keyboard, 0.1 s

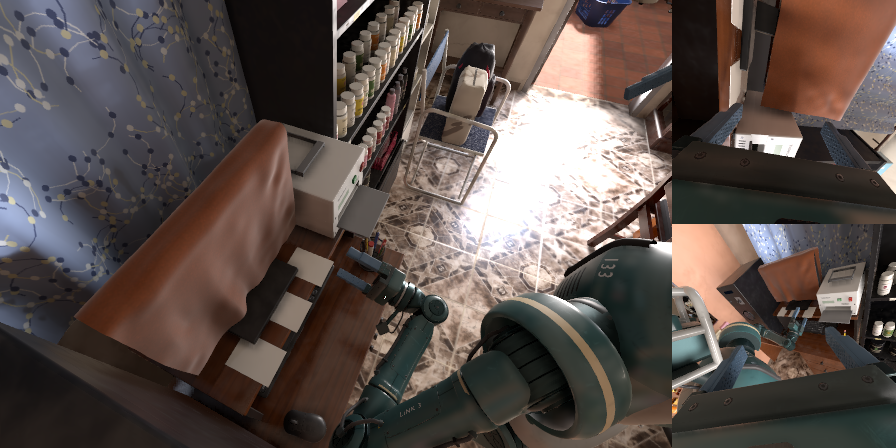R 499 291 427, -89 37 -25, -17 22 96, 110. L 25 645 348, -87 -20 45, 17 -98 -10, 110. Camera 719, 0 81 58, 100 0 0

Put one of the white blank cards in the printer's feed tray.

L> d6 f13 s2 k2 l3
